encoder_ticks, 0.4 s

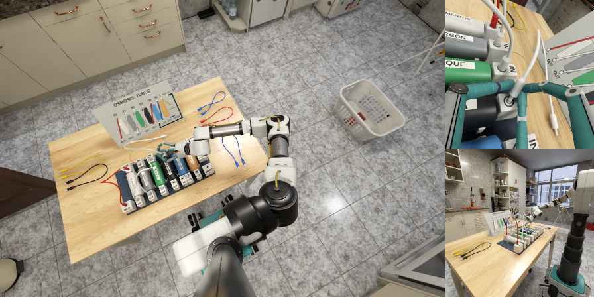R joints 58 39 -86 104 -146 22 -62, 539 118 86, 48 73 -49, 84 -54 2, 8, tips 0 -15 199, 4 7 196, -4 7 196. Torso joints 385. Base. Camera 44 -31 1124, 32 -16 -93, -44 -90 0
2705,2488,1066,3234,387,2299,1344,8,0,-15,199,4,7,196,-4,7,196,385,0,0,2048

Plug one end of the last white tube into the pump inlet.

2721,2507,1051,3251,407,2309,1337,11,0,8,191,-13,-7,188,13,-7,187,385,0,0,2048
